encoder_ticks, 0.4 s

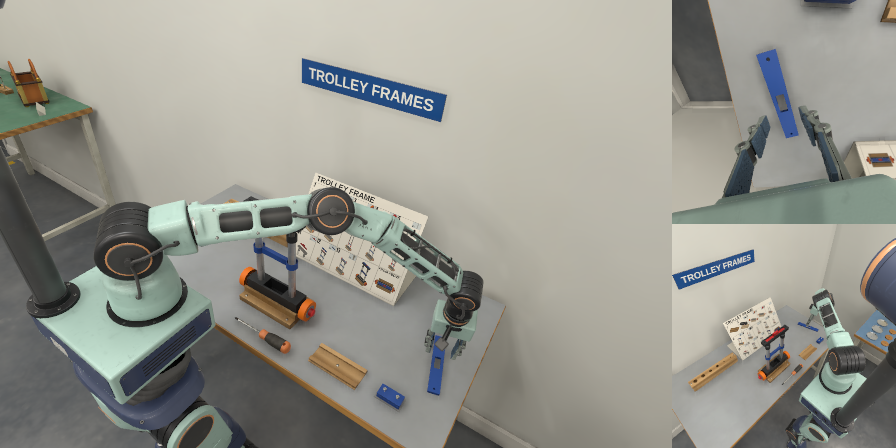R joints 38 83 -34 49 55 57 88, 496 -499 70, 20 6 -98, -28 96 0, 54. Torso joints 436. Base. Camera -261 -598 974, 69 41 -60, 55 -83 6
2481,2988,1663,2604,2677,2698,3052,54,436,0,0,2048

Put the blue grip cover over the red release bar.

2485,3011,1668,2584,2678,2689,3056,54,436,0,0,2048
